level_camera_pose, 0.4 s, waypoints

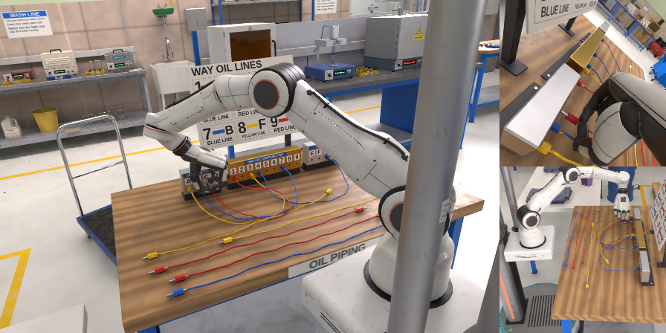R -157 542 1025, 1 100 -2, 92 0 40, 0, tips 24 56 155, 26 75 157, 9 64 89, -14 61 79, -31 59 72. Base. Camera 590, -3 41 91, 100 6 0
R461636506501600498592500540000t500500500i500500500m500500500r500500500l500500500 B500500500

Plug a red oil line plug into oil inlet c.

R460636509501600498592500540000t502510495i502491495r500500499l501500500
